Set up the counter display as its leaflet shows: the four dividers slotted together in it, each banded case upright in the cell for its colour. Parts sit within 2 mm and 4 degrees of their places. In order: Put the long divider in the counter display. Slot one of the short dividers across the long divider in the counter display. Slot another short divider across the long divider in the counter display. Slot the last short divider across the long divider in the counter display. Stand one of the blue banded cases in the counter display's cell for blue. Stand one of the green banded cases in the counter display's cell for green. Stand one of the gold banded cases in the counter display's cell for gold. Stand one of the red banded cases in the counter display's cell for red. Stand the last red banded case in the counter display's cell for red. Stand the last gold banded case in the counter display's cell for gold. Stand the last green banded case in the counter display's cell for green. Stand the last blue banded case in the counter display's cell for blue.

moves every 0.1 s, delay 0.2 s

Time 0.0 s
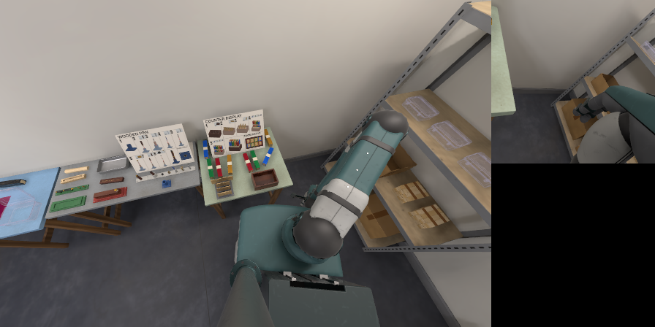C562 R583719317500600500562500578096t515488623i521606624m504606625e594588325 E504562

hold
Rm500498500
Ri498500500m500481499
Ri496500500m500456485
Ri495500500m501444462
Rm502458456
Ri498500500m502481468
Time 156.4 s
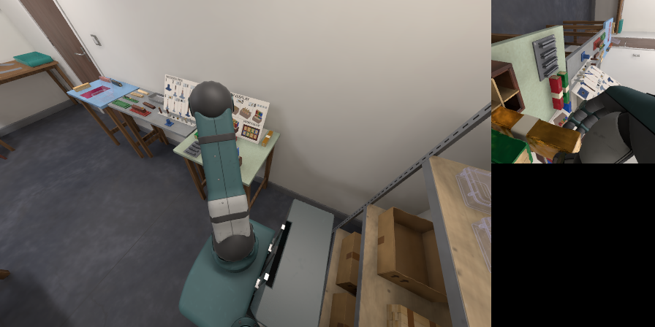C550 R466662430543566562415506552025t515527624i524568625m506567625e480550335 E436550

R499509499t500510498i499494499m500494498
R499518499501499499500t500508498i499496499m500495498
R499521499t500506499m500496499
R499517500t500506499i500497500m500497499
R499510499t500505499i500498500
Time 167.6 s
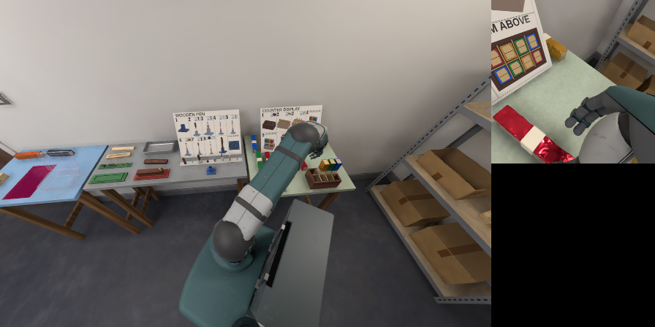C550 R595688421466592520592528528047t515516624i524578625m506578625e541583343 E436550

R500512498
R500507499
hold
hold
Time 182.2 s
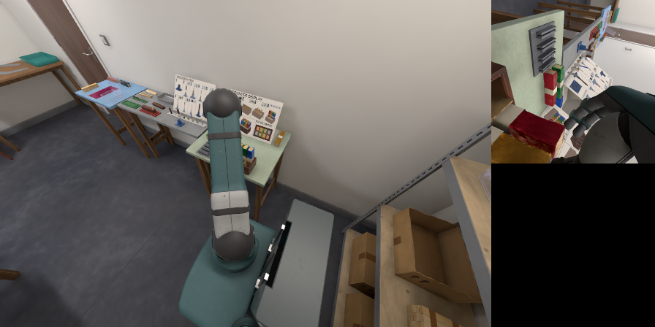C550 R481670434549552570418501558042t515519625i524576625m506576625e484559345 E436550

hold
R499499499
R495493490500499500500
R491486480500498501500
R496485473498502505500
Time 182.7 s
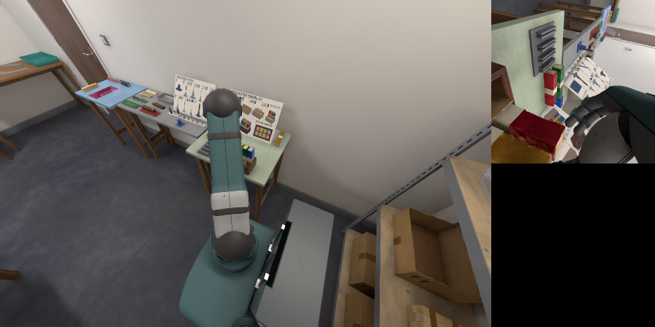C550 R481670433549552570418501557047t515516625i524578625m506578625e484559345 E436550

R507488473495507511500
R522493482492514517500
R533496491490519520500
R539498496490521521500
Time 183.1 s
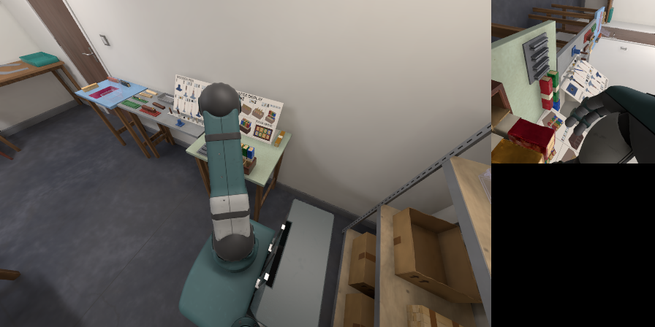C550 R480665424547558567420496560047t515516625i524578625m506578625e484552338 E436550

R540498497492522521500
R540498497493523521500
R540498497493523520500
R541498497494523519500
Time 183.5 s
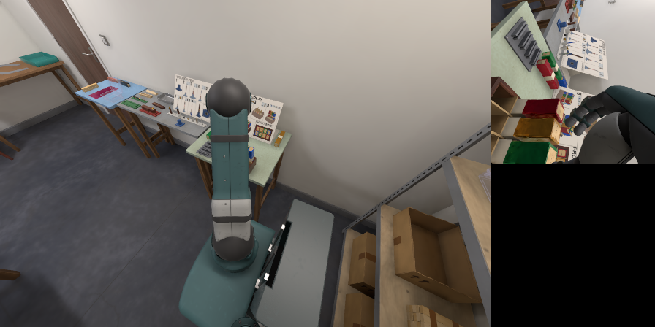C550 R496664420541581542447484583047t515516625i524578625m506578625e492547332 E436550

R541498497495524519500
R540499497495525519500
R540500496496525519500
R540502496497525518500
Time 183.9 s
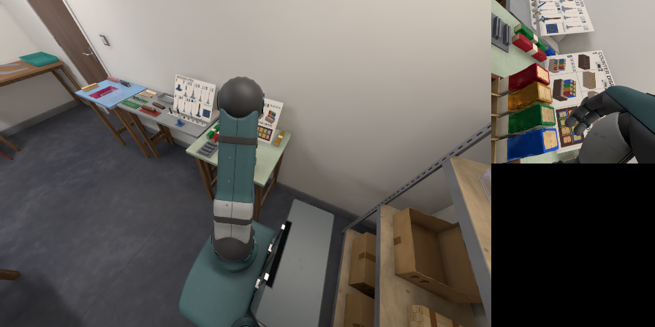C550 R509664418529592525479481596047t515516625i524578625m506578625e497546330 E436550

R540503495497525517500
R539504495497524517500
R539506495498525516500
R539507495499525516500
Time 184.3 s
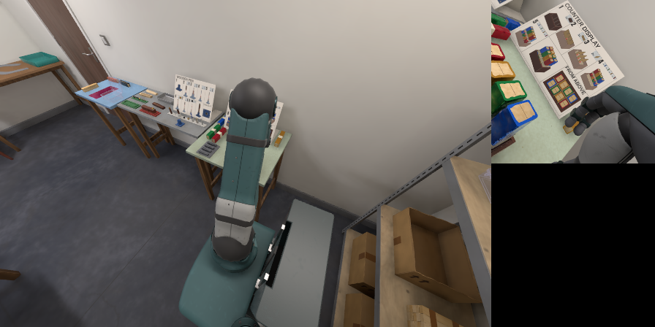C550 R524665416509599513519486597047t515516625i524578625m506578625e504547330 E436550

R539507494499525515500
R538507494499525515500
R538508493499525515500
R539508493499526515500
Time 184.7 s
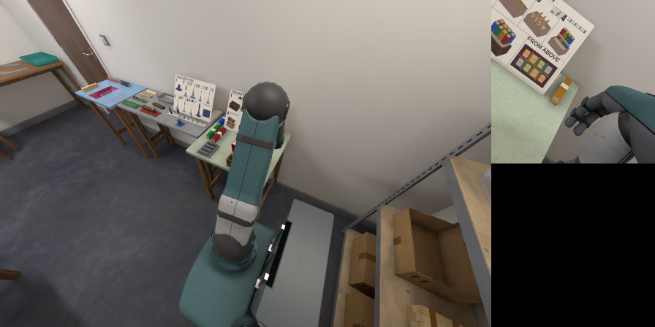C550 R541668414487599511558499582047t515516625i524578625m506578625e512550331 E436550

R539508493500526514500
R538508493500526513500
R537508492500526513500
R533507493500523512500
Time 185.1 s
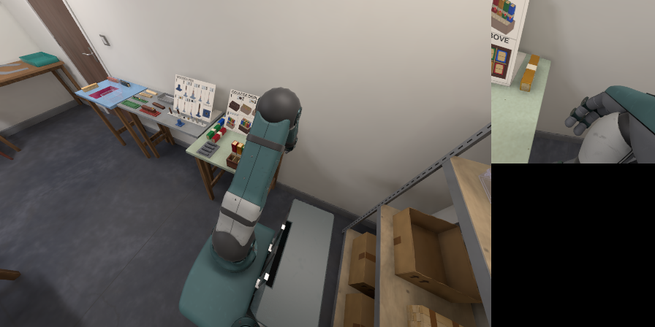C550 R553671412473595516580513559047t515516625i524578625m506578625e518553332 E436550

R529506494500520510500
R522505495500515507500
R515503496500510504500
R509501497500505502500
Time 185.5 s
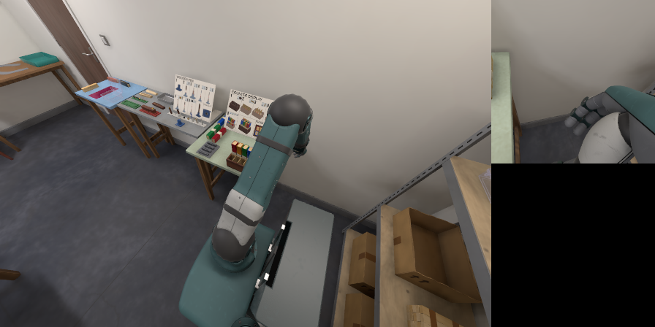C550 R567674410463589528592529526047t515516625i524578625m506578625e526558333 E436550

hold
hold
R500500500
hold
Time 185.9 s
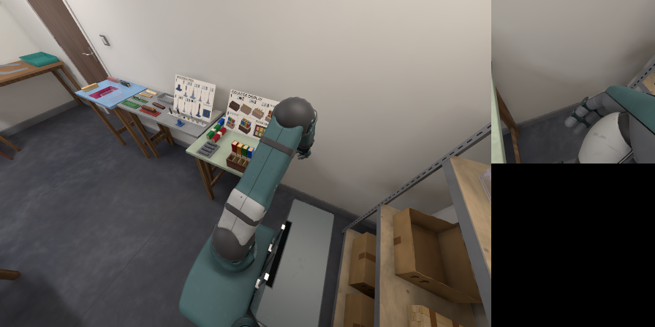C550 R570675409463588531593532520047t515516625i524578625m506578625e527558333 E436550

B503500499
B509500499
B517500498
B523500498
B530500497
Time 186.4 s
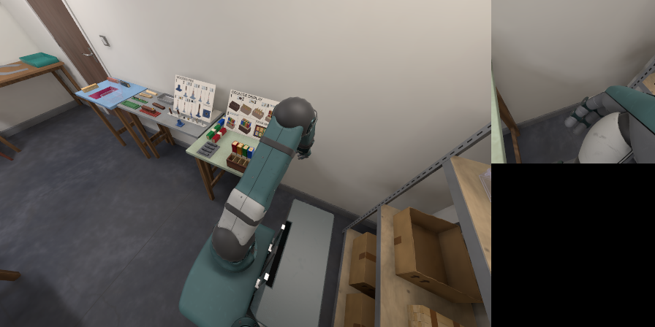C550 R570675409463588531592532520047t515516625i524578625m506578625e526558333 E436550

B536500496
B543500495
B548500495
B554500494
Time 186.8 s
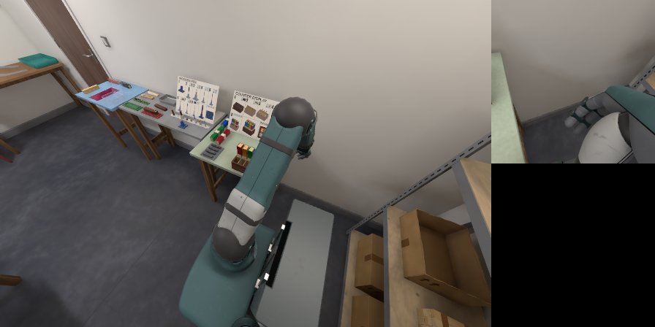C550 R570675409463588531592532520047t515516625i524578625m506578625e526558333 E436550

B558500493
B562499493
B566499492
B570500493
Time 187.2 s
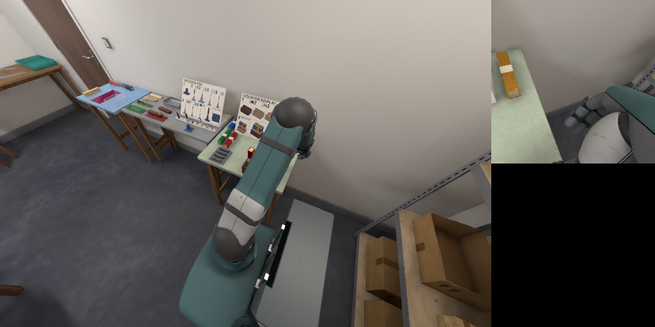C550 R570675409463588531593532520047t515516625i524578625m506578625e527558333 E436550

B573500494
B574499492
B575499490
B576499492
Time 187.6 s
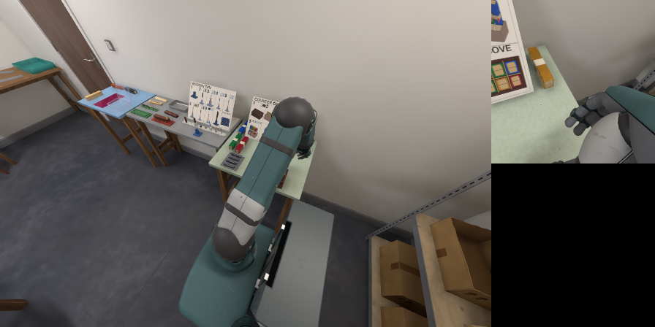C550 R570675409463588530593532520047t515516625i524578625m506578625e524558335 E436550

B577500493
B576500493
B575499492
B573499491
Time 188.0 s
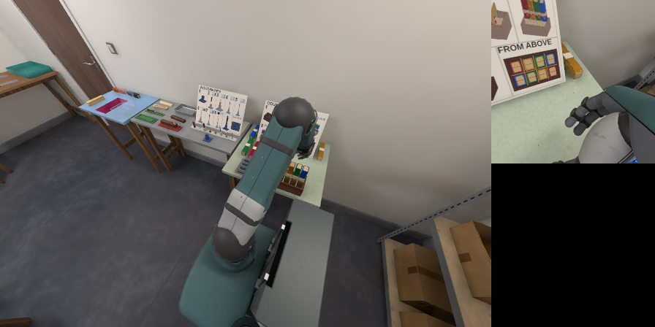C550 R570675409463588531593532520047t515516625i524578625m506578625e527558333 E436550

B570499493
B567500494
B564500493
B560500493
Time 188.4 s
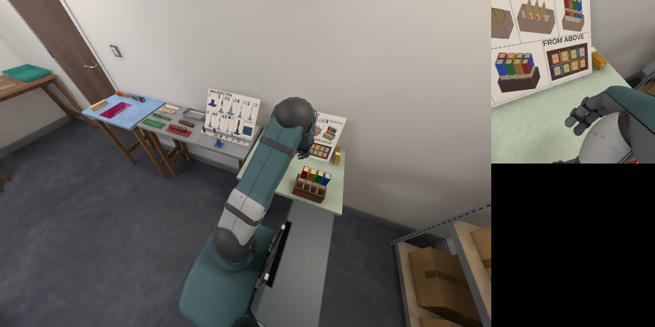C550 R570675409463588530593532520047t515516625i524578625m506578625e524558335 E436550

B555500493
B550500495
B544500495
B538500495
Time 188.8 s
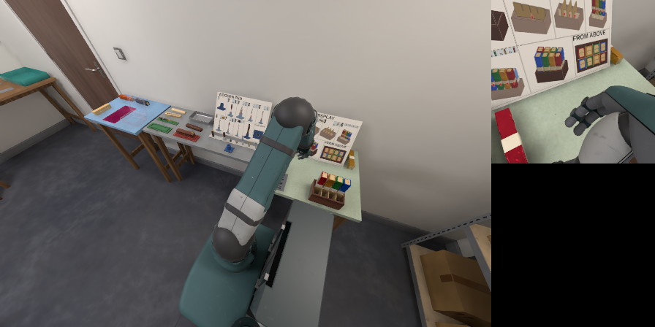C550 R570675409463588530593532520047t515516625i524578625m506578625e525558334 E436550

B532500496
B525500497
B518500498
B512500499
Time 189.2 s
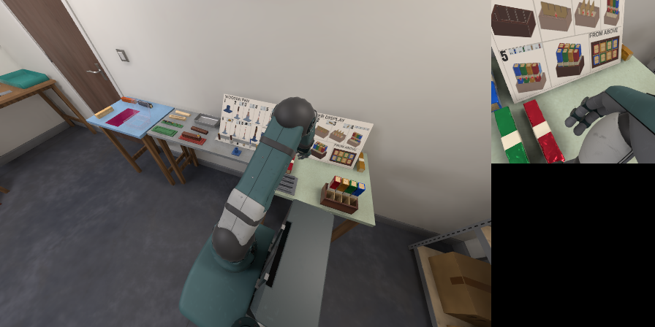C550 R570675409463588530593532520047t515516625i524578625m506578625e527558333 E436550

B506500499
B508500492
B518499479
R499500500 B532499462
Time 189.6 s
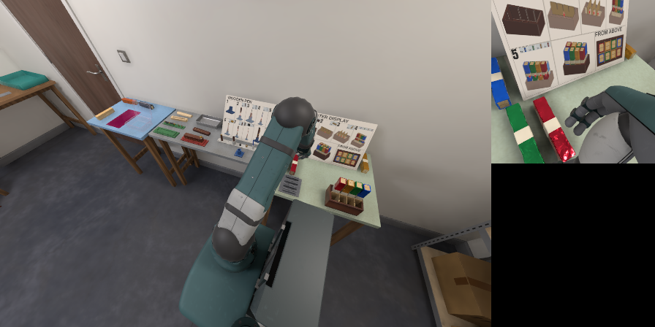C550 R570675409463588530593532520047t515516625i524578625m506578625e527558333 E436550

R498500501 B544498449
B553497438
R501500499500501500500 B560496429
R500500500 B564496426
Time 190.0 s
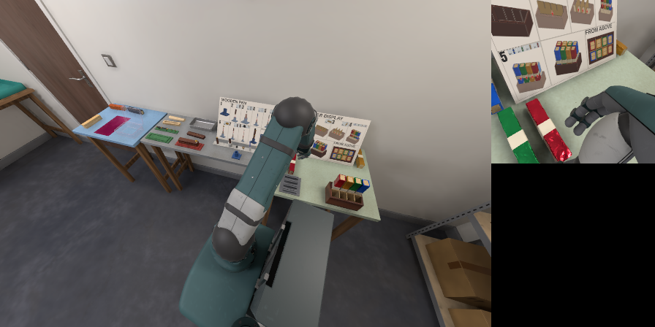C550 R570675409463588531593532520047t515516625i524578625m506578625e526558334 E436550

B564496427
B561496430
B555496436
B546497447
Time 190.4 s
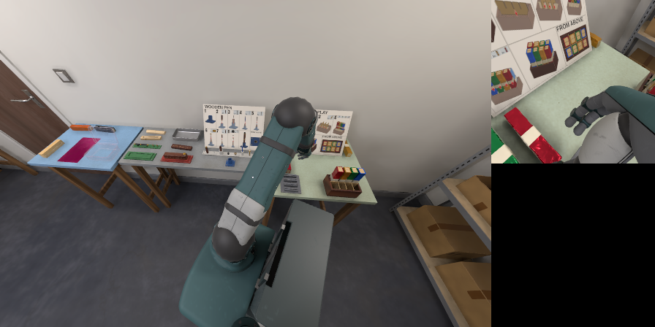C550 R571675409463588531593532520047t515516625i524578625m506578625e528558333 E436550

B534498462
R501500500 B521499478
hold
R500500500
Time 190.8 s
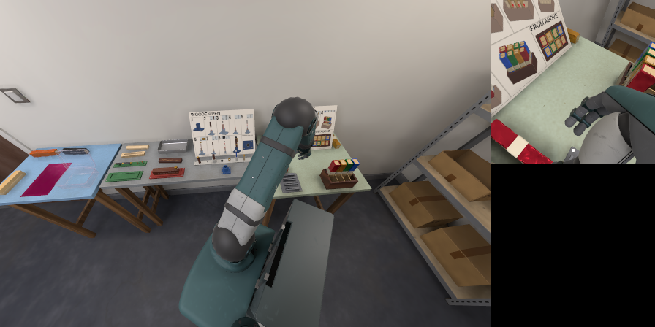C550 R571675409463588531593532520047t515516625i524578625m506578625e528558333 E436550

hold
hold
hold
R497513501500499500500 B500500500
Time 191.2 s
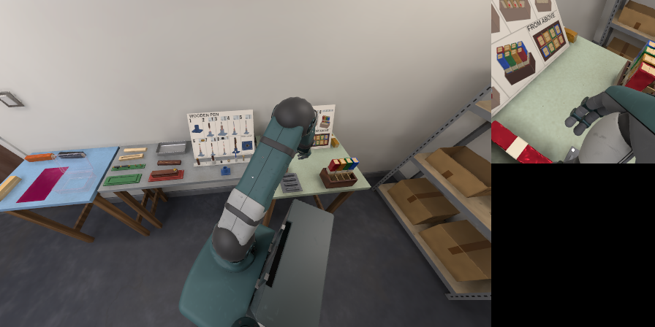C550 R570675409463588531593532520047t515516625i524578625m506578625e527558333 E436550

R493526502
R490537503500498500500
R489540503500498500500
R491534502
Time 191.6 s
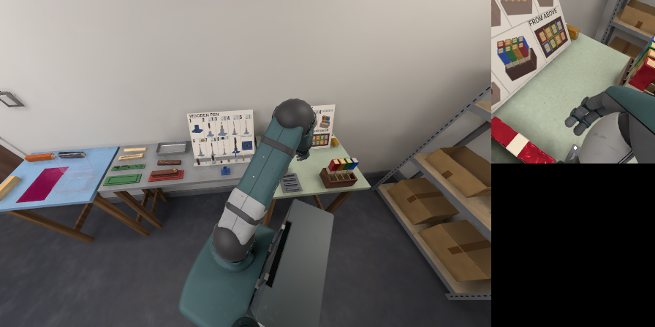C550 R568682410462588530592532521047t515516625i524578625m506578625e528563337 E436550

R493524501500499500500
R496512500
hold
R500500500
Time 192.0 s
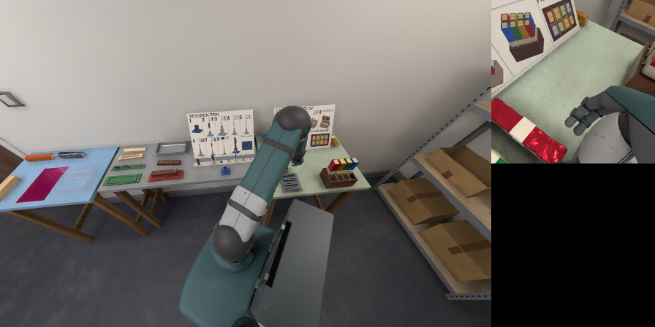C550 R565694411462588529592533523047t515516625i524578625m506578625e530569342 E436550

hold
R500501501
R499509502501501500500
R498517503
R497522504500501501500
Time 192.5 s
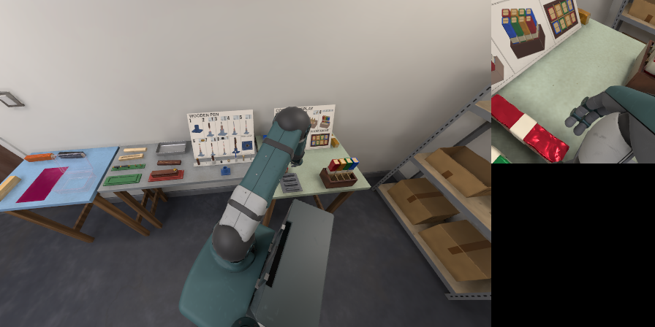C550 R565695411462588530592532523047t515516625i524578625m506578625e530570342 E436550

R497522504
R497520502500500500500
R497516501
R499508501
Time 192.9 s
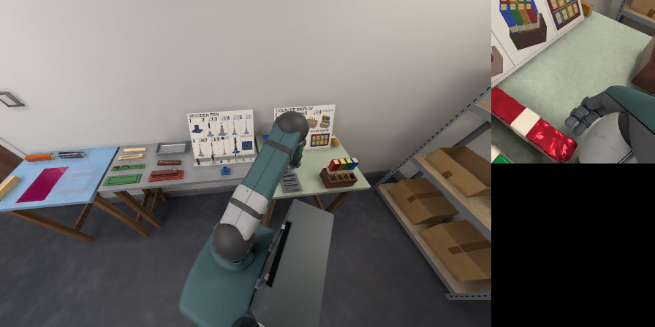C550 R564703412461587530592533522047t515516625i524578625m506578625e531576345 E436550

hold
hold
Rm501500500
Rt500507500i499495500m501495500
Rt500506500m500495500
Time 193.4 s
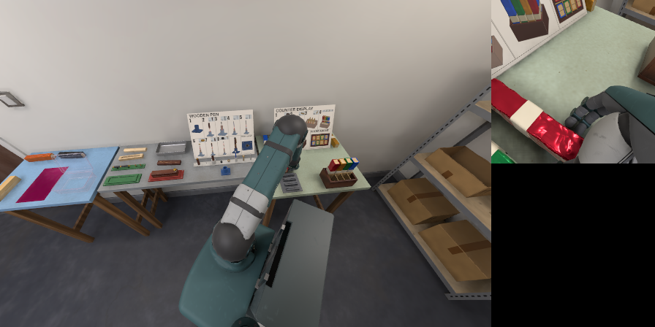C550 R563707413461587530592533522047t515516625i524578625m506578625e532579347 E436550

Rm500495500
Rt500505500i500496500m500495500
Ri500496500m500495500
Rt500504500i500496500m500495500
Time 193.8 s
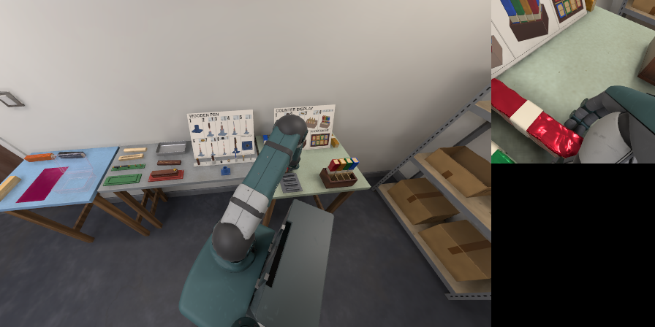C550 R563707413461587530592533522036t515522625i523573625m507572625e532579347 E436550

Rt500500499i500496500m499500500
Ri500496500
R500499500t500503499i500501500m500498499
R500490500t500510499i500498500m500495499
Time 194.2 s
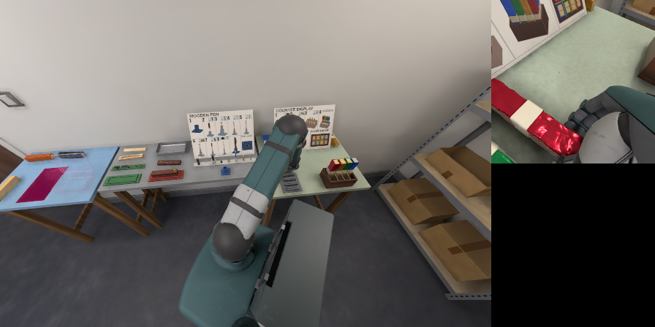C550 R563707413461587530592533522032t515522624i524569625m506570626e532579347 E436550

R499479500t501516497i499495499m500492498
R498465500500499499500t501517496i499491498m500492497
R496454499500496498500m500492497
R486448495500488494500t501515496i499491497m500491497
